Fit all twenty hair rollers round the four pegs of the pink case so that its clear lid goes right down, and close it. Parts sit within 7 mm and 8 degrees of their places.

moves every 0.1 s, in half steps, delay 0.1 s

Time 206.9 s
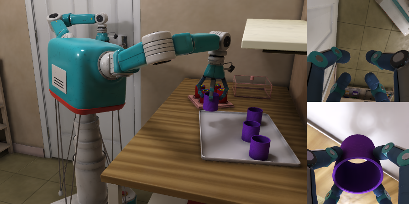C520 R556586518495600495477494403054t500466623i534500623m500533623r467500623e504533474 L417577708500600500560500420031t500523623i522500623m500478623r478500623e345531711

R526488594t500503499
R528496602t500502499m500496499r504500499
R528498606e575506569
R528496608500502500500t500503500i495500499m500495499r505500499e569500577
R528496608t500505499i492500498m500492498r508500498e563502581
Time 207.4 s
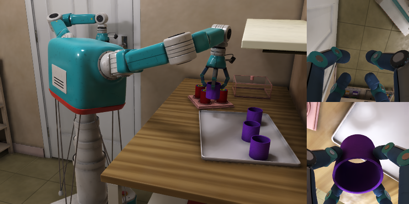C520 R563582544494600495476493403054t500466622i534500623m500534623r466500623e522535489 L417577708500600500560500420031t500523623i522500623m500478623r478500623e345530711

R528498606t500506499i491500498m500491498r509500498
R528498606t500505499i492500498m500492498r508500498
R528496606t500504499i494500499m500494499r506500499
R528496606502502498500t500502499i496500499m500496499r504500499
R526498606t500502500i497500500m500497500r503500500
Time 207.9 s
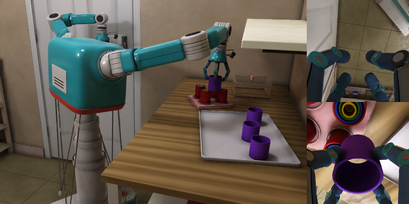C520 R570582574494600494475493403053t500467623i533500623m500533623r467500623e538536513 L417577708500600500560500420031t500523623i522500623m500478623r478500623e345531711

R526500598t500501500m500498500
R521502586t500503499i496500499m500496499r504500499
R515502562t500502499m500496499
R511504540i497500499m500497499r503500499
R504502518
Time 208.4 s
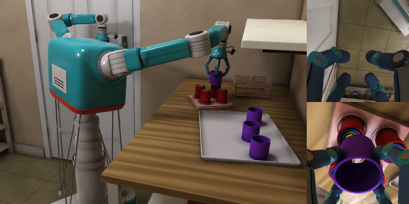C520 R576583599494600495474494404054t500466623i534500623m500534623r466500623e543538538 L417577708500600500560500420031t500523623i522500623m500478623r478500623e345531711

R500498506t500504500i494500499m500494499r506500499
Rt500506499i491500498m500491498r509500498
Ri490500498r510500498
R498498498t500504499i494500499m500494499r506500499
R500504498500502500500t500502499i496500499m500496499r504500499
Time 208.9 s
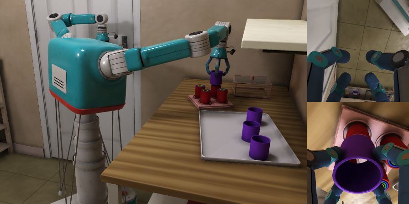C520 R577583601495600495474494404053t500467623i533500623m500533623r467500623e543539541 L417577708500600500560500420031t500523623i522500623m500478623r478500623e345530711

R502510498t500501500i497500500m500498500r503500500
R502520500t500501500i498500500m500499500r502500500
R500530500
R500548500i498500499r502500499
R500564500t500501500i499500500m500499500r501500500
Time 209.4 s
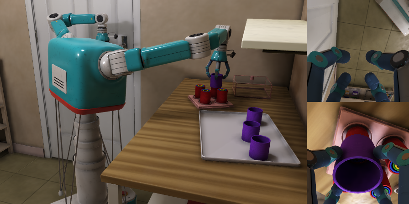C520 R577587601495600495473494404055t500466623i534500623m500534623r466500623e543541541 L417577708500600500560500420031t500523623i522500623m500478623r478500623e345530711

R500558500
R500540500
R500518500r502500499
Rt500500499r501500499
Rm500500499
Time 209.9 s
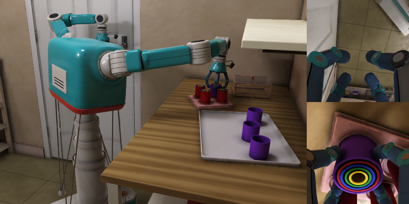C520 R577601602494600495473494404055t500466623i534500623m500534623r466500623e544547540 L417577708500600500560500420031t500523623i522500623m500478623r478500623e345530711

Ri499500500
Rt500501500i498500499m500497499r503500500
Rt500500501i500500499m500499500r501500500
R498494498t500496501i504500500m500503501r496500501
R498492498t500494500i507500500m500507500r493500500
R498488500t500494500m500506500
R498480500
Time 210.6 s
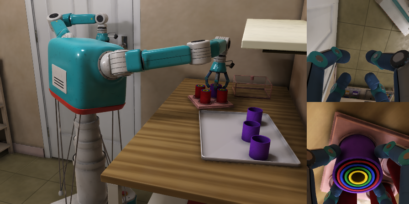C520 R577600601495600495473494404061t500462623i537500623m500537623r463500623e544547540 L417577708500600500560500420031t500523623i522500623m500478623r478500623e345530711

R500470496r498500500
R506462482
R509462462
R515474436e493478452
R523486414e491488434
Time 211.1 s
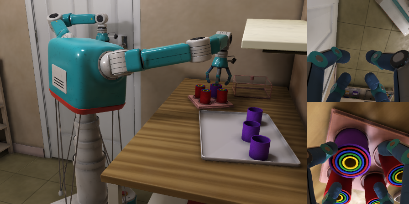C520 R578594599495600495473494404068t500459623i541500623m500541623r459500623e544543538 L417577708500600500560500420031t500523623i522500623m500478623r478500623e345530711

R526494402502500498500e491498426
R526498400e487498428
R526498400502500498500
R526498402502500498500
R526498400502500498500
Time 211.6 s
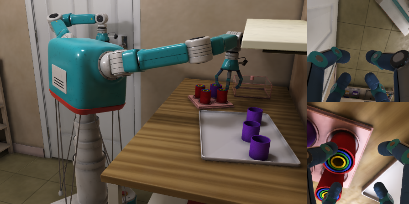C520 R585592575496600496473495404068t500459623i541500623m500541623r459500623e541541519 L417577708500600500560500420031t500523623i522500623m500478623r478500623e345531711

R528498400502500498500
R528498402
R526500402502500498500
R526504400502500496500
R526510402
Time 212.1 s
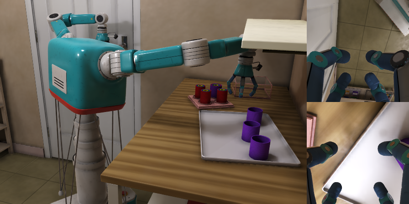C520 R594592546497600499473498404068t500459623i541500623m500541623r459500623e536542505 L417577708500600500560500420031t500523623i522500623m500478623r478500623e345531711

R525516412502500498500
R521518426502500498500
R513516446
R509510466500500498500
R504504484
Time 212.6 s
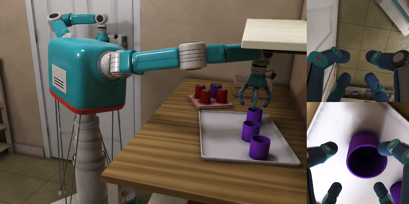C520 R601597524499600500473500404068t500459623i541500623m500541623r459500623e533543499 L417577708500600500560500420031t500523623i522500623m500478623r478500623e345531711

R500500494
hold
hold
R500516502t500504500i496500500m500496500r504500500
R502532504t500505500i495500500m500495500r505500500
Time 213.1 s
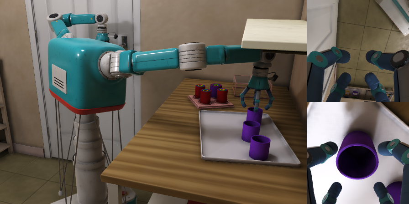C520 R602598522500600500473500404068t500459623i541500623m500541623r459500623e533544499 L417577708500600500560500420031t500523623i522500623m500478623r478500623e345531711

R502530502t500505500r505500500
R500516500t500502500i499500500m500499500r502500500
Rt500505499i493500499m500493499r507500499
R498494498t500502500i497500500m500498500r502500500
R500482498t500506499i492500499m500492499r508500499
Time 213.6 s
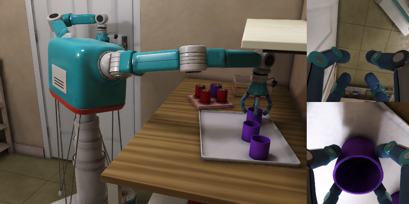C520 R602604522500600500473500404059t500464623i537500623m500537623r463500623e533546499 L417577708500600500560500420031t500523623i522500623m500478623r478500623e345531711

R500468500t500510497i486500496m500486496r514500496
R498454500t500509498i488500497
R496448500t500506499i492500498m500491498r509500498
R484460512500502500500t500503499i495500499m500494499r506500499
R470478526500504500500t500502499i497500499m500497499r504500499
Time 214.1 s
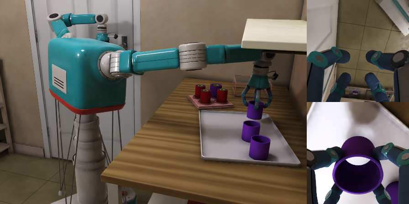C520 R602595523500600500473500404052t500467623i533500622m500533622r467500623e533543499 L417577708500600500560500420031t500523623i522500623m500478623r478500623e345531711

R451490547t500501500i498500500m500498500r503500500e480478478
R437494561500502500500i498500500r502500500e478480476
R427498569500504500500i497500499m500497499r503500499
R425498571t500503499m500496499
R427494571t500502499i498500499m500497499r502500499
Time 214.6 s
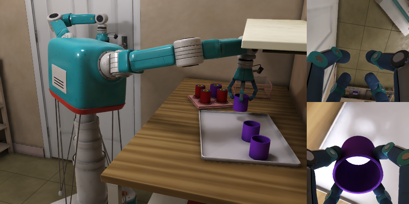C520 R588592536501600500470500405054t500466623i534500623m500534623r466500623e528539494 L417577708500600500560500420031t500523623i522500623m500478623r478500623e345530711

R431486567500502500500t500501500i499500500m500499500
R443464561500504502500t500502500i497500500m500496500r504500500
R455442557t500505499i493500499m500493499r508500499
R465446565502502500500i492500498m500492498r508500498
R469466577502502500500t500504499i495500499m500495499r505500499
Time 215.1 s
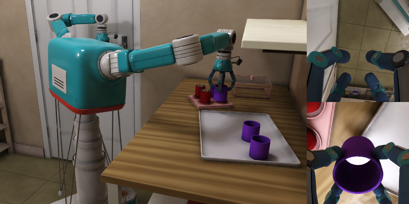C520 R571586553500600500468500405054t500466623i534500623m500534623r467500623e528537495 L417577708500600500560500420031t500523623i522500623m500478623r478500623e345530711

R471484590500504500500t500502499i497500499m500497499r503500499e533494555
R472492598t500501500i498500500m500498500r502500500e535494565
R472496602500502500500i499500500m500499500r501500500
R472498598
R473500590500504500500r502500499
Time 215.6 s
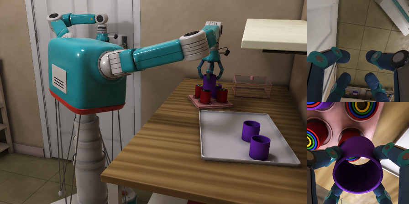C520 R563581578500600500466500406055t500466623i534500623m500534623r466500623e536536510 L417577708500600500560500420031t500523623i522500623m500478623r478500623e345530711

R477504580t500501500i499500500
R483506560m500499500r501500500
R489504538502502500500
R494500518
Rt500500499i499500500
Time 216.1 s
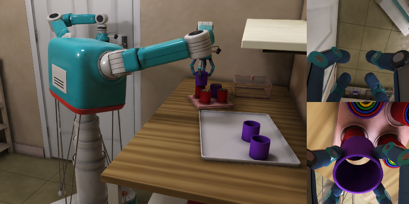C520 R557583597500600500463500407055t500466623i535500623m500534623r466500623e541537526 L417577708500600500560500420031t500523623i522500623m500478623r478500623e345531711

Ri500500499m500500499r500500499
Ri501500500
R498498498t500503500i496500499m500496499r504500499
Rt500507499i490500498m500490498r510500498
R498500500498500500500t500512497i482500495m500482495r518500495
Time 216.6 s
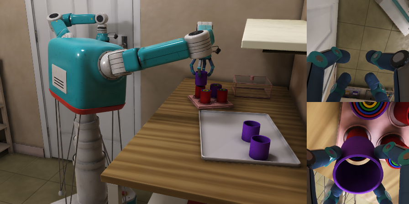C520 R557583597500600501463501407056t500465622i535500623m500535623r465500623e541537526 L417577708500600500560500420031t500523623i522500623m500478623r478500623e345531711

R496506500t500513496i481500494m500481494r519500494
R496516502498500500500t500509497i487500496m500487496r513500496
R498524500t500506499i491500498m500491498r509500498
R500540500t500504499i494500499m500494499r506500499
R500560500t500502499i496500499m500496499r504500499
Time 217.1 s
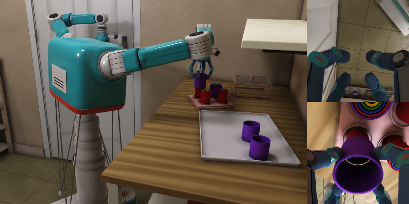C520 R556587598500600499463499407052t500467623i533500622m500533623r467500622e542538527 L417577708500600500560500420031t500523623i522500623m500478623r478500623e345530711

R500562500t500502500i498500500m500498500r502500500e504518498
R500550498t500501500i499500500m500498500r502500500
R498528498
R498512498m500498499r502500499
Rt500501500i499500500m500499500r501500500
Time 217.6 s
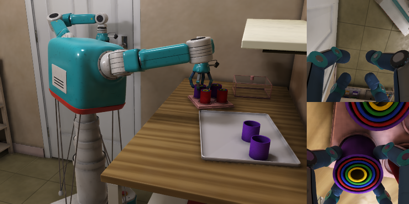C520 R557600598500600499463499407054t500466623i534500623m500534623r466500623e543543526 L417577708500600500560500420031t500523623i522500623m500478623r478500623e345530711

hold
Rm500499500r501500500
Ri499500500r501500500
R500496500t500500499i499500500m500499500
R500494500t500498500i502500500m500501500r499500500
R498492500t500497500i503500500m500503500r497500500
R498484498t500496500i505500500m500504500r496500500
R500472498t500495500i505500500m500506500r494500500
R504464484
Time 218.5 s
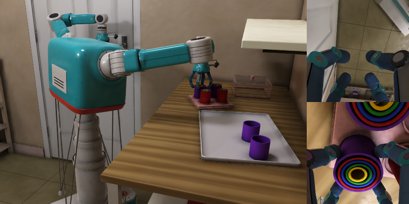C520 R557599598500600499463499407060t500463623i537500623m500537623r464500623e542542526 L417577708500600500560500420031t500523623i522500623m500478623r478500623e345530711

R507466460
R515476432
R521490410i501500500
R524500398t500499500
R526502394
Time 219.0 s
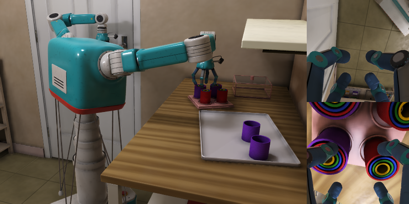C520 R560593587500600499463499407068t500460623i540500623m500541623r459500623e539540515 L417577708500600500560500420031t500523623i522500623m500478623r478500623e345530711

R526502392
R524502394
R524502394
R526502394
R526504394502500500500
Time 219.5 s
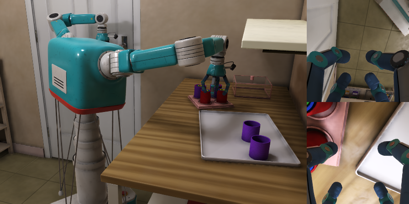C520 R568594556500600499463499407069t500459623i541500623m500541623r459500623e529539495 L417577708500600500560500420031t500523623i522500623m500478623r478500623e345530711

R526504394
R526502394
R526502396
R526502396
R526502394
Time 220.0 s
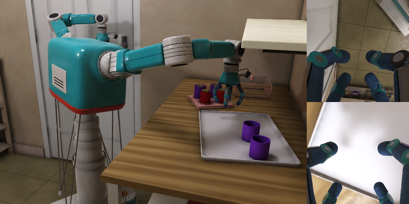C520 R576596527500600500463500407069t500459623i541500623m500541623r459500623e518537483 L417577708500600500560500420031t500523623i522500623m500478623r478500623e345530711

R524502394
R526504394
R526502400502500500500
R523502408
R517502426
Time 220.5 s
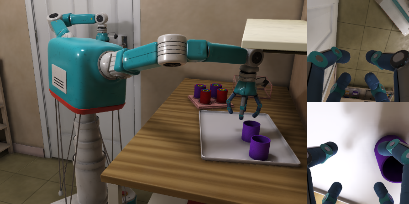C520 R584597499500600500463500407069t500459623i541500623m500541623r459500623e514536480 L417577708500600500560500420031t500523623i522500623m500478623r478500623e345530711

R513500448
R508498470
hold
R500498498
hold
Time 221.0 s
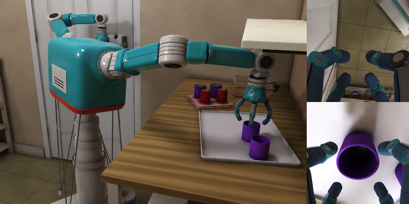C520 R587598486499600501463500407069t500459623i541500623m500541623r459500623e515537481 L417577708500600500560500420031t500523623i522500623m500478623r478500623e345530711

hold
hold
R500516500t500504500i496500500m500496500r504500500
R502532500t500505500i495500500m500495500r505500500
R502528500i495500500m500495500r505500500
R500514500t500502500i499500500m500498500r501500500
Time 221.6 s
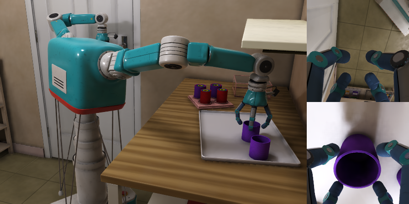C520 R588602486499600500463500407062t500462623i538500623m500538623r462500623e516538481 L417577708500600500560500420031t500523623i522500623m500478623r478500623e345530711

Rt500505500i493500499m500493499r507500499
R498496500t500502500i498500500m500498500r502500500
R500482500t500505499i491500498m500491498r509500498
R500466500t500510497i485500496m500485496r515500496
R498452500
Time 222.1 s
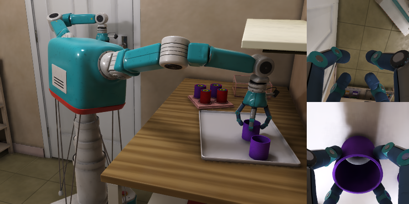C520 R588602486499600500463500407055t500466623i534500623m500534623r466500623e516538481 L417577708500600500560500420031t500523623i522500623m500478623r478500623e345530711

R496450504t500507498i489500497m500490497r511500497
R494462526t500504499i493500498m500493498r507500498
R489480550t500503500i495500499m500495499r505500499
R483492578t500501500i497500499m500497499r504500499
R480496598i497500500m500498500r503500500
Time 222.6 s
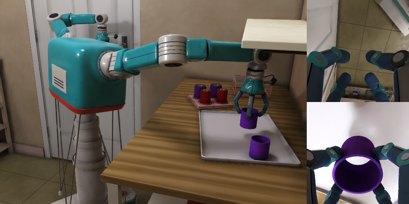C520 R586593494500600500463500407053t500466623i533500623m500533623r467500623e514536480 L417577708500600500560500420031t500523623i522500623m500478623r478500623e345530711

R478498608t500501500i498500500r502500500
R476498610
R476498610500500500500i497500499r503500499
R478496610
R478496610i498500500m500498500r502500500e535500533
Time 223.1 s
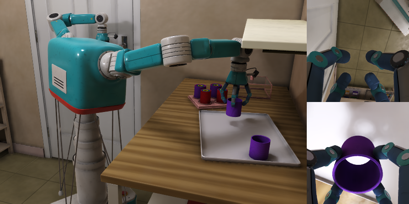C520 R579593523500600500463500407055t500465623i534500623m500534623r466500623e517537483 L417577708500600500560500420031t500523623i522500623m500478623r478500623e345530711

R478496608t500501500m500499500e537500537
R478484606
R480474594
R487452576i499500499r501500499
R497436566t500500499
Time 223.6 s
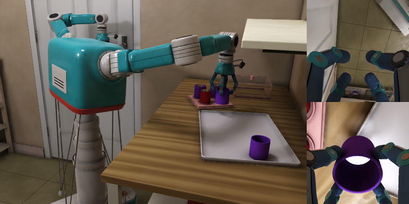C520 R574589551500600500463500407055t500465623i534500623m500534623r466500623e527537493 L417577708500600500560500420031t500523623i522500623m500478623r478500623e345530711

R511450576
R523478590t500501500
R530498594t500504499i494499499m500494498r507499499
R529502588t500508498i488499497m500488496r512499497
R521504566t500510497i485499496m500485495r515499496
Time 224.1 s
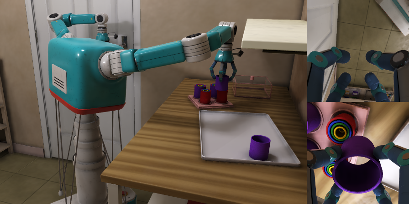C520 R578581573500600501463500407054t500466623i534500623m500533623r467500623e537538511 L417577708500600500560500420031t500523623i522500623m500478623r478500623e345531711

R513504542t500508498i487499497m500488497r512499497
R506500518t500506499i490499498m500491498r510499498
R502498504t500505499i492499498m500492498r508499498
Rt500504500i493499499m500494499r507499499
Rt500503500i495499499m500496499r505499499
Rt500502500i497499500m500497500r503499500
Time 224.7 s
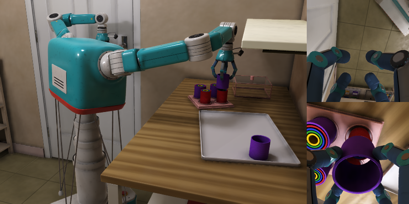C520 R581582582500600501463501407053t500466623i533500623m500533623r467500623e541539521 L417577708500600500560500420031t500523623i522500623m500478623r478500623e345530711

R500500498t500501500i498499500m500498500r503499500
R500504496i498499500m500499500r502499500
R500508496i498499500m500499500r502499500
R500510498t500500499i499499500r501499500
R500518498i499499500m500500499
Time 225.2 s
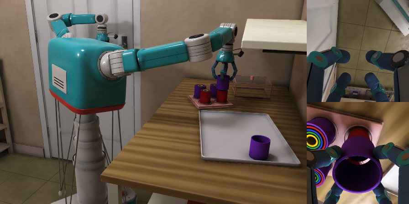C520 R581584581500600501463501407055t500465623i534500623m500534623r466500623e541540520 L417577708500600500560500420031t500523623i522500623m500478623r478500623e345530711

R498528500
R498548500t500502500i497499499m500497499r503499499e502512496
R500564500t500506500i492499498m500492499r508499498e502514496
R500558500t500509498i487499496m500487497r513499496e504520498
R498540500t500508498i488499496m500489497r512499496
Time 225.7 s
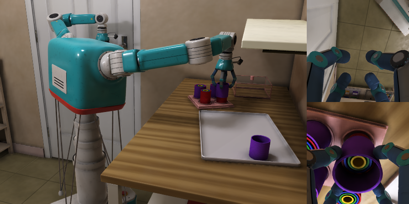C520 R581595581500600501463501407054t500466623i534500623m500533623r466500623e541543520 L417577708500600500560500420031t500523623i522500623m500478623r478500623e345531711

R498518500t500505499i492499498m500493499r508499498
Rt500503499i495499499m500495499r505499499
Rt500502499i496499499m500497499r504499499
R500500498498500500500t500501500i497499500m500498500r503499500
Ri498499500m500499500r502499500
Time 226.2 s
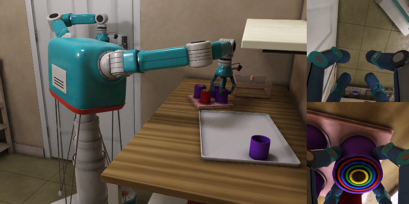C520 R581600581500600501463501407054t500466623i534500623m500533623r467500623e541545519 L417577708500600500560500420031t500523623i522500623m500478623r478500623e345531711

Rt500501500i498499500m500499500r502499500
R498498498t500501500i499500500m500499500r501500500
R498496498t500499500i501500500m500501500r499500500
R500494500t500498500i502500500m500502500r498500500
R500490500t500497500i503500500m500503500r497500500
R498478500t500496500i504500500m500504500r496500500
R498466494t500496500i505500500m500505500r495500500
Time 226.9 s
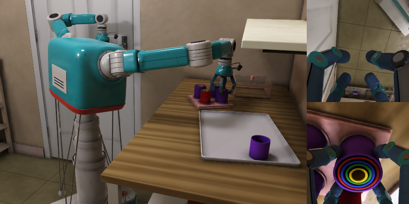C520 R581599581500600500463500407059t500463623i536500623m500536623r464500623e542545520 L417577708500600500560500420031t500523623i522500623m500478623r478500623e345531711

R500458476m500505500
R499458454498500500500t500498500i503500500r497500500
R501472426
R500490406496500502500t500499500
R500500394494500502500
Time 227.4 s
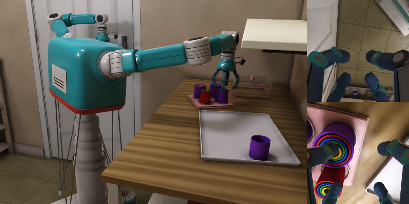C520 R581591569500600499463499407068t500460623i541500623m500541623r460500623e539541513 L417577708500600500560500420031t500523623i522500623m500478623r478500623e345530711

R498502392494500502500
R500502390496500502500
R500502390496500502500
R500502390496500502500
R500502390496500500500
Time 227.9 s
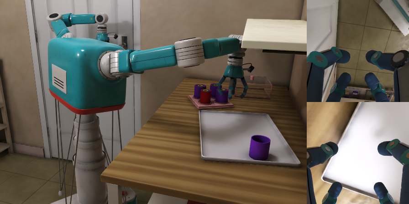C520 R582592540498600494463494407068t500459623i541500623m500541623r459500623e529540496 L417577708500600500560500420031t500523623i522500623m500478623r478500623e345530711

R500504390494500500500
R500502392494500502500
R502502392496500502500
R502502392496500500500
R500502392494500500500
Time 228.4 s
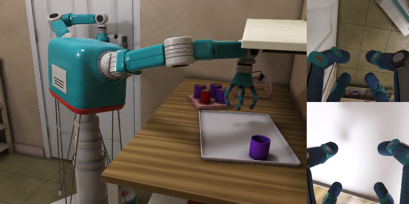C520 R583593513497599490463490407068t500459623i541500623m500541623r459500623e520538485 L417577708500600500560500420031t500523623i522500623m500478623r478500623e345530711

R500502392
R500502392496500502500
R500502392494500502500
R502502392
R502502392496500500500
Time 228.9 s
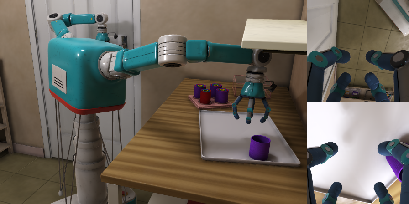C520 R584595480496599485464485408068t500459623i541500623m500541623r459500623e514536480 L417577708500600500560500420031t500523623i522500623m500478623r478500623e345531711

R500502400494500500500
R501502412494500500500
R501502436496500500500
R501500458
R500498480498500500500
